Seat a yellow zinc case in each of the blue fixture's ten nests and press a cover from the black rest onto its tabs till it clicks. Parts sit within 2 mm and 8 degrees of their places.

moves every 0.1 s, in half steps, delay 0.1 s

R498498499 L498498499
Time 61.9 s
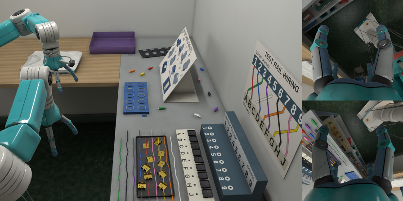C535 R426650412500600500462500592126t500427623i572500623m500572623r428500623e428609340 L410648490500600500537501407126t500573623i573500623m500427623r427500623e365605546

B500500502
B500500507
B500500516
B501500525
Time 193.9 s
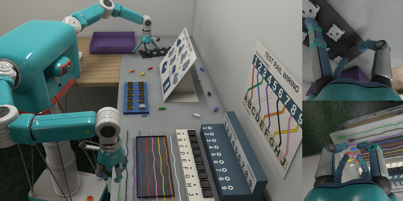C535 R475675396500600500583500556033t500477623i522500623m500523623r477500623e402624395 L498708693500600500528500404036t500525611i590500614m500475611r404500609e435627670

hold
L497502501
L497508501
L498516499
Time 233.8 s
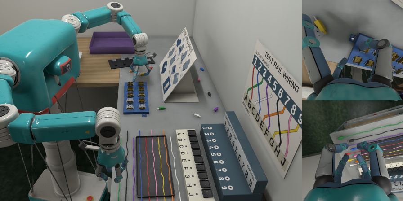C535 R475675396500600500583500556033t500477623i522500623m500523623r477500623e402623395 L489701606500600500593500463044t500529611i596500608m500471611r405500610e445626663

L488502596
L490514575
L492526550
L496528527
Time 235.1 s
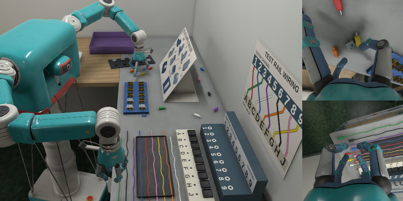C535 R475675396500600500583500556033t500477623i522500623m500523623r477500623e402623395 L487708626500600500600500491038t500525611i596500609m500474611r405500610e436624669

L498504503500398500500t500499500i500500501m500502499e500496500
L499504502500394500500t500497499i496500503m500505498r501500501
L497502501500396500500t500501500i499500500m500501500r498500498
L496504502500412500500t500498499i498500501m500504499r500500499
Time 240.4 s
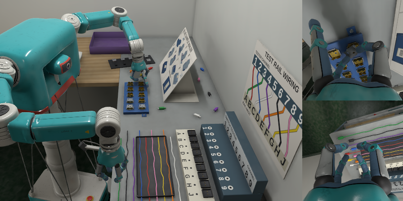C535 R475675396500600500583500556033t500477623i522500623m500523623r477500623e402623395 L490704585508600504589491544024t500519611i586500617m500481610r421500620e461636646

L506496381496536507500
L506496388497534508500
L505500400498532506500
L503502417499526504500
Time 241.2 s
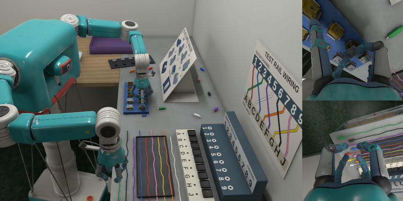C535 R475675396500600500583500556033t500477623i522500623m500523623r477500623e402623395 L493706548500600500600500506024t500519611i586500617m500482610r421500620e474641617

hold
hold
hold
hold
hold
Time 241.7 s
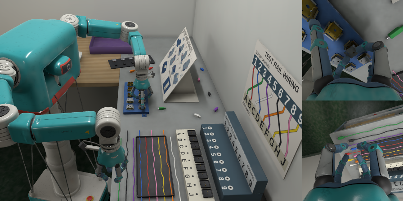C535 R475675396500600500583500556033t500477623i522500623m500523623r477500623e402623395 L493707547500600500600500506024t500519611i586500617m500482610r421500620e474642617

L497500501500502500500
L497504501
L499506502
L499506502
L497506501
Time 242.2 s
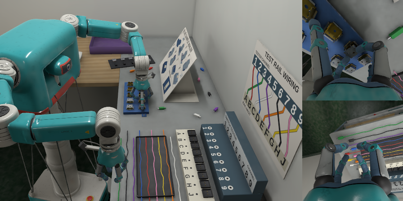C535 R475675396500600500583500556033t500477623i522500623m500523623r477500623e402623395 L493708548500600500600500505024t500519611i586500617m500482610r421500620e473643617

L497504501
L497502501
hold
hold
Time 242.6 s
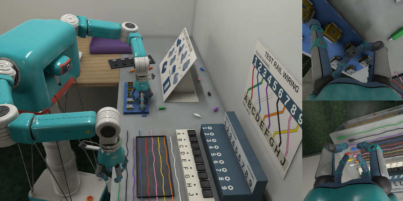C535 R475675396500600500583500556033t500477623i522500623m500523623r477500623e402623395 L493710547500600500600500505024t500519611i586500617m500482610r421500620e473643616

hold
L497498501t500498499m500503499
Lt500501500m500501500
Lt500502500m500498500
Lt500503500m500497500
Lt500504500m500495500
Lt500506500i505500496m500494500r492500495
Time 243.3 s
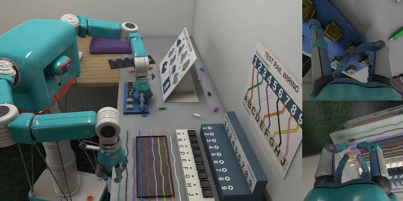C535 R475675396500600500583500556033t500477623i522500623m500523623r477500623e402623395 L493710548500600500600500505030t500522611i586500617m500479610r421500620e473644616

Lm500495501r489500493
Li504500497m500496501r489500493
Lr490500493
Li508500494r493500494
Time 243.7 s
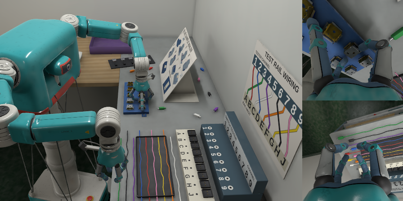C535 R475675396500600500583500556033t500477623i522500623m500523623r477500623e402623395 L493710548500600500600500505039t500527611i590500614m500474611r408500613e473644616

L500494500
L502490501i503500497r498500498
L512488503i503500497r498500498
L528490505i503500497r498500498
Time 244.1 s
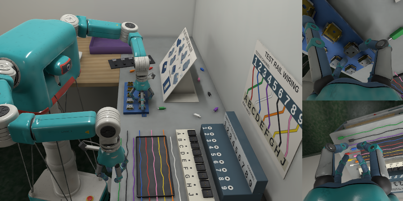C535 R475675396500600500583500556033t500477623i522500623m500523623r477500623e402623395 L494709548500600500600500505040t500527611i592500612m500474611r407500611e473643616

L533498505i503500497
L522504503r498500498
L511512502500502500500r496500496
L502522501
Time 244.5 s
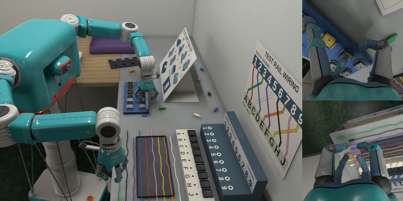C535 R475675396500600500583500556033t500477623i522500623m500523623r477500623e402623395 L499709548500600500600500505040t500527611i592500612m500474611r408500612e474643616

L499524502
L501520503m500498504
Lm500497506
Lm500497507
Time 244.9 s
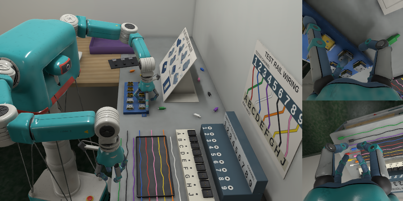C535 R474675396500600500583500556033t500477623i522500623m500523623r477500623e402623395 L499711548499600499600501504039t500527611i592500612m500475606r408500612e473644615

Lm500497508
L501512503t500499500i504500496m500496505
L501504503t500496499i503500497m500500503r497500498
L501496503t500495499i501500500m500501502r501500500
L501488503t500496499i498500501m500502502r503500502
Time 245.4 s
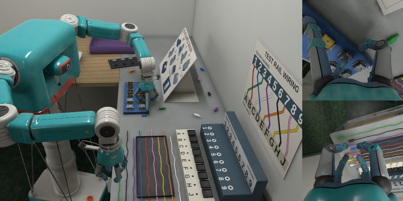C535 R475675396500600500583500556033t500477623i522500623m500523623r477500623e402623395 L499710548499600500600501504036t500525610i592500613m500475608r407500611e474644615

L499480502i497500502r505500504
L497470501i495500504m500503500r505500504
L498464513501506498500t500503501i507500495m500499501r494500495
L499460538500518500500m500498502r493500494
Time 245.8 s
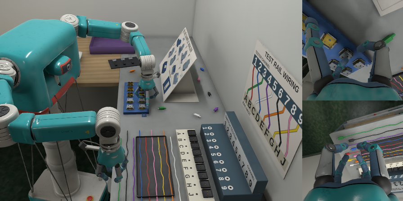C535 R475675396500600500583500556033t500477623i522500623m500523623r477500623e402623395 L500706549500600500600500504031t500522610i589500615m500477609r412500615e474641617

L499468569500526500500i504500496r493500494
L498482600500530500500i503500497m500499501
L499494620500532500500i503500497
L500496625500534500500i503500497
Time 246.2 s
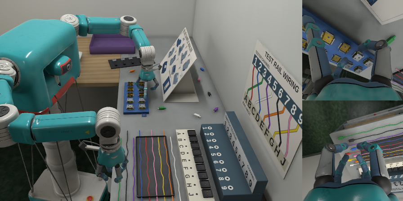C535 R475675396500600500583500556033t500477623i522500623m500523623r477500623e402623395 L499701566500600500599500484036t500525611i592500612m500475611r404500609e468636635

L500498625500536500500
L500498625500536500500
L499498627500538500500i506500495
L499498627500538500500
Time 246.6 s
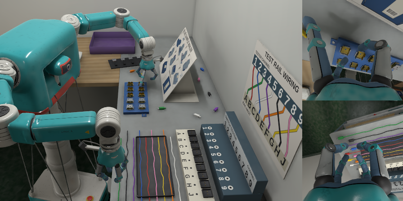C535 R475675396500600500583500556033t500477623i522500623m500523623r477500623e402623395 L499701595500600500591500458036t500525611i592500612m500475611r404500609e455631654

L500498625501538498500i503500497e439466558
L501496626501538498500i502500498
L500496625500538500500
L499498627500538500500i502500498
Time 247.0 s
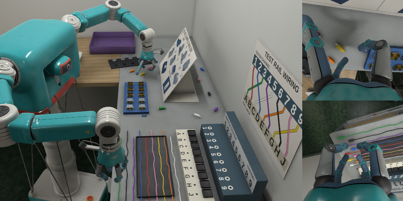C535 R475675396500600500583500556033t500477623i522500623m500523623r477500623e402623395 L499701623500600500575500433036t500525611i594500610m500475611r404500609e442624665

L500498628500536500500i503500497
L500498628500536500500
L499500623501536498500
L499504615501534498500i502500498
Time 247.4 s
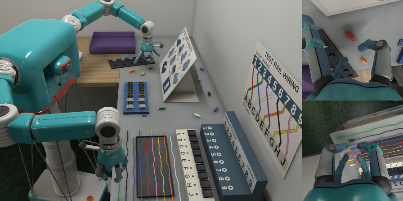C535 R475675396500600500583500556033t500477623i522500623m500523623r477500623e402623395 L499701651500600499554500416036t500525611i594500610m500475611r404500609e433621670

L499514594501530498500
L500532560502524501500
L500538532502516501500
L499528512
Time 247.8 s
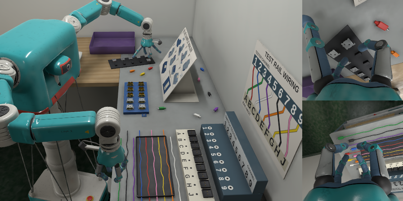C535 R475675396500600500583500556033t500477623i522500623m500523623r477500623e402623395 L499706668499600500536500407036t500525611i594500611m500475611r404500609e433624671

L499512502
L498504499
hold
hold
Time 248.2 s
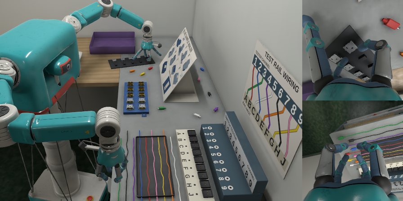C535 R475675396500600500583500556033t500477623i522500623m500523623r477500623e402623395 L499709669500600500534500406036t500525611i594500611m500475611r404500609e433625671

hold
hold
L502500501500502500500
L506502502
L506504502498502499500
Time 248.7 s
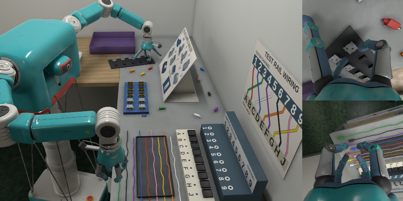C535 R475675396500600500583500556033t500477623i522500623m500523623r477500623e402623395 L500710669500600500533500406036t500525611i594500611m500475611r404500609e434626670

hold
L500500500
hold
hold
hold
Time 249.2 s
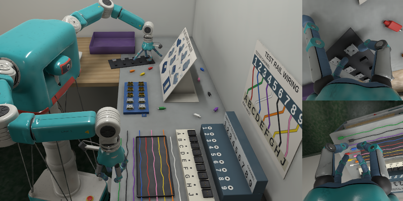C535 R475675396500600500583500556033t500477623i522500623m500523623r477500623e402623395 L500711669500600500533500406036t500525611i594500611m500475611r404500609e434626670

hold
L497504501
L497510501
L499510502
L500506500
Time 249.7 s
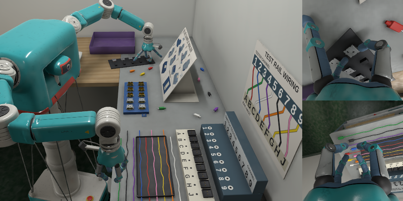C535 R475675396500600500583500556033t500477623i522500623m500523623r477500623e402623395 L500712669500600499533499405036t500525611i594500611m500475611r404500609e435627670

L500502500
hold
L497498501
hold
Lt500496500m500504500
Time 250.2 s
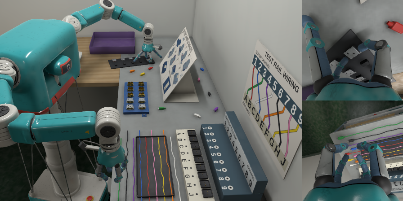C535 R475675396500600500583500556033t500477623i522500623m500523623r477500623e402623395 L500713669500600499533500405036t500525611i594500611m500475611r404500609e435628670

Lt500495500m500505500
Lm500505500
Lt500497500m500505500
Lt500497500m500505500
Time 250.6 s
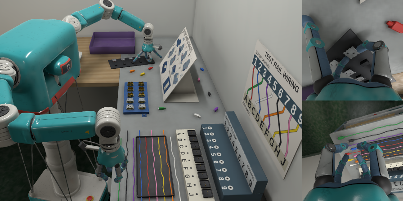C535 R475675396500600500583500556033t500477623i522500623m500523623r477500623e402623395 L500713669500600500533500405027t500520611i594500611m500480611r404500609e435628670

Lt500501500m500501500
Lt500500499i502500498m500503498r501500501
Lt500498498i499500501m500505496r505500504
L500496500i497500503
L500484500t500496498i496500503m500505498r505500504
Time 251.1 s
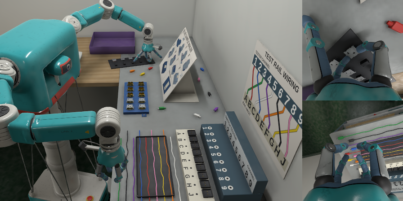C535 R475675396500600500583500556033t500477623i522500623m500523623r477500623e402623395 L500713669500600500533500406024t500520610i593500612m500483610r407500611e435627670

L498470496500498500500i496500503m500504499r505500504
L492458480500486500500i496500503r505500504
L487456455500472500500i496500503r506500504
L481470422500466500500t500497499r506500504
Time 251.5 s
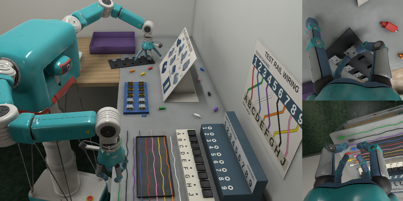C535 R475675396500600500583500556033t500477623i522500623m500523623r477500623e402623395 L499707666500600500540500408024t500519610i588500615m500482611r412500615e433623671

L475486394500462500500
L471494382499460502500i500500499m500505497r504500502e513490492
L470496376499458502500
L470498373500456500500i499500500r503500501
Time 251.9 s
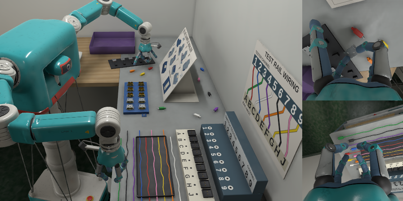C535 R475675396500600500583500556033t500477623i522500623m500523623r477500623e402623395 L495704643500600500564500423024t500519611i585500617m500482611r418500619e435621669

L469498375500454500500t500497498i495500503r502500501
L470498376499454502500
L470498376499454502500
L470498376499454502500
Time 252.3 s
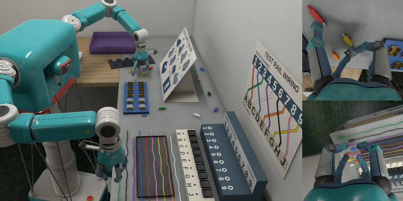C535 R475675396500600500583500556033t500477623i522500623m500523623r477500623e402623395 L489704615500600500586500449024t500519611i581500619m500483611r420500620e444626664

L470498376500454500500
L470498376500456500500
L470496376497458501500e564532427
L471496382497460501500
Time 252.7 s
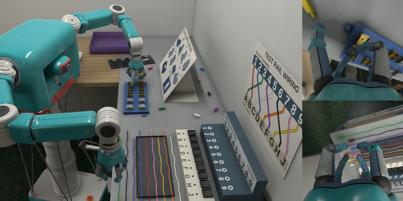C535 R475675396500600500583500556033t500477623i522500623m500523623r477500623e402623395 L483704587500600500598500480024t500519611i580500620m500483611r421500620e458634650

L472498392500462500500
L477502412500468500500
L483506433500474500500
L490510462500486500500
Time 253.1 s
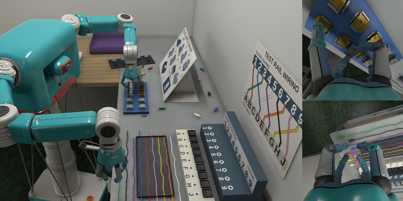C535 R475675396500600500583500556033t500477623i522500623m500523623r477500623e402623395 L478705565500600500600500506024t500519611i580500620m500483611r421500620e468641634

L496510485
L498506496
hold
hold
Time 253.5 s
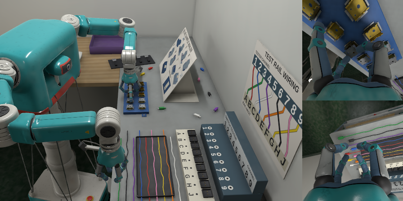C535 R475675396500600500583500556033t500477623i522500623m500523623r477500623e402623395 L477707561500600500599500510024t500519611i580500620m500483611r421500620e468642632

hold
hold
L496500499500504500500i499500500m500504498
L495502497500508500500
L497506498500506500500
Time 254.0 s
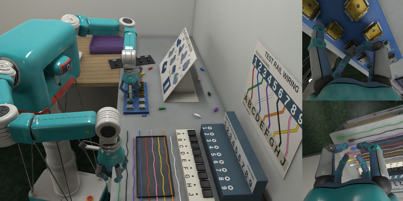C535 R475675396500600500583500556033t500477623i522500623m500523623r477500623e402623395 L477707561500600500600500508024t500519611i579500620m500482611r421500620e469643632

L500508500
L499506502
L497504501
L496504499
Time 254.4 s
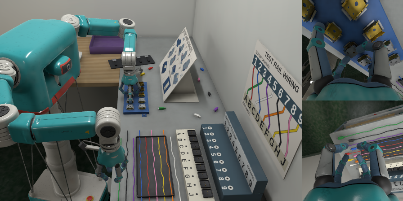C535 R475675396500600500583500556033t500477623i522500623m500523623r477500623e402623395 L477709561500600500600500506024t500519611i579500620m500482611r421500620e468644632

L496504499
hold
hold
hold
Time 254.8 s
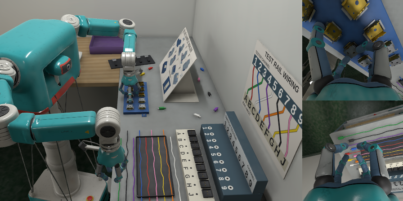C535 R475675396500600500583500556033t500477623i522500623m500523623r477500623e402623395 L477709560500600500600500506024t500520611i580500619m500483610r421500620e468644632

hold
hold
L498500503
L498498503
L497498505
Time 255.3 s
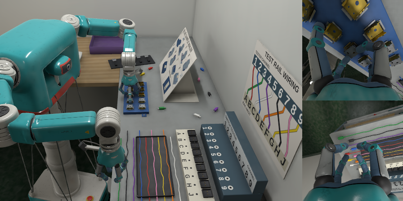C535 R475675396500600500583500556033t500477623i522500623m500523623r477500623e402623395 L477710561500600500600500506024t500520611i580500620m500482611r421500620e468644632

L499498504
L499500502
L498500499
hold
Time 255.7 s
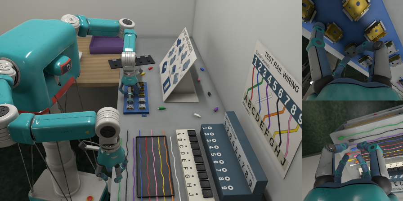C535 R475675396500600500583500556033t500477623i522500623m500523623r477500623e402623395 L477710561500600500600500506024t500519611i580500620m500482611r421500620e468644632

hold
Lm500503499
Lt500499499m500501500
L500498500t500501500m500499500
Lt500503500m500498500
Lt500504500m500496500
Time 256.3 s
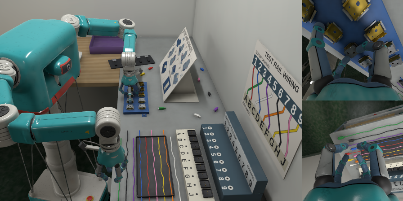C535 R475675396500600500583500556033t500477623i522500623m500523623r477500623e402623395 L477710561500600500600500506025t500520610i580500620m500482611r421500620e468644632

Lt500505500m500495500
Lt500505500i508500495m500493500r492500495
Li510500494r488500492
Li510500494r487500491
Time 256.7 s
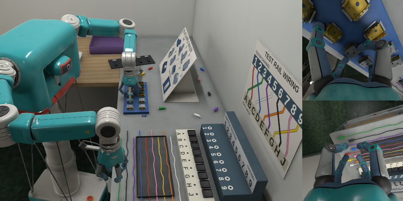C535 R475675396500600500583500556033t500477623i522500623m500523623r477500623e402623395 L477710561500600500600500506037t500526611i583500618m500476611r417500618e468644632

Li508500495r490500493
L497496501t500500501i507500495
L496492499i505500496r497500498
L491490499r496500497
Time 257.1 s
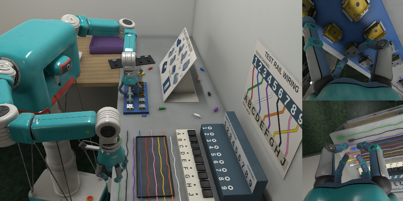C535 R475675396500600500583500556033t500477623i522500623m500523623r477500623e402623395 L477709561500600500600500506040t500527611i594500610m500474611r406500610e468644632

L477490502
L466494504500502500500i501500499r499500499
L472502503
L483510500500502500500
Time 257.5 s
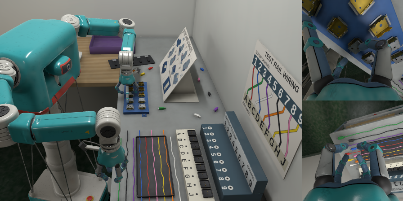C535 R475675396500600500583500556033t500477623i522500623m500523623r477500623e402623395 L472708561500600500600500506040t500527612i596500609m500474611r404500609e468644633

L490518500
L494524501
L494524501
Lt500502504
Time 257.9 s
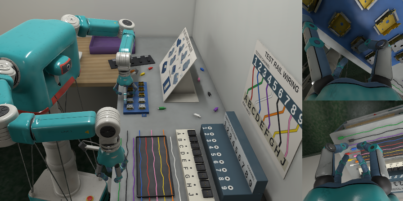C535 R475675396500600500583500556033t500477623i522500623m500523623r477500623e402623395 L471711561502600499600498505038t500525607i595500610m500474611r405500609e468645633

hold
Lt500503506
L492514502t500501506m500502500r499500499
L492508502t500502504i501500499m500503499
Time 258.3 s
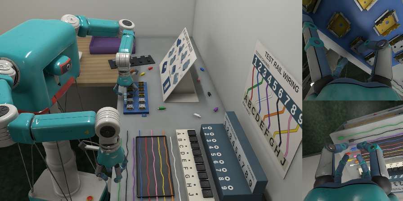C535 R475675396500600500583500556033t500477623i522500623m500523623r477500623e402623395 L471711561503600499600498505037t500525607i595500610m500474611r405500609e468645633

L492500502t500500503i498500501m500505498r502500502
L492492502t500499502i496500503m500505498r504500504
L495486504i495500504m500504499r505500504
L497480508t500500502i503500498m500497502r497500497
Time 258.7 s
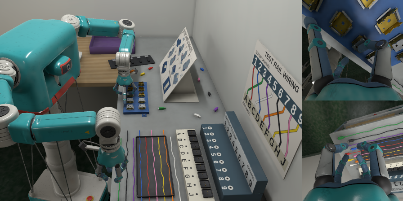C535 R475675396500600500583500556033t500477623i522500623m500523623r477500623e402623395 L470709561500600500600500505032t500524609i589500615m500479609r409500613e468645633

L494478515500502500500
L489482538500514500500i506500495
L483488564500526500500e474470557
L476494590500532500500i503500497
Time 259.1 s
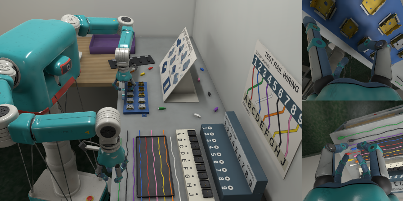C535 R475675396500600500583500556033t500477623i522500623m500523623r477500623e402623395 L468706570500600500600500495036t500525611i592500612m500475611r404500609e464640641

L469498607500536500500i503500497
L468498616500538500500i505500495
L468498618500540500500i506500495
L467498620500540500500
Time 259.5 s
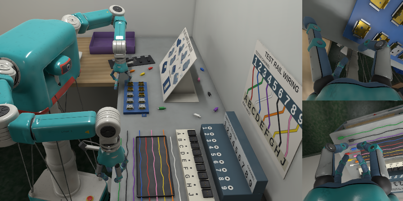C535 R475675396500600500583500556033t500477623i522500623m500523623r477500623e402623395 L461706594500600499594500467036t500525611i593500611m500475611r404500608e447630662

L467498620503542499500i503500497
L467498620501544498500
L467498620500544500500
L469498621500542500500
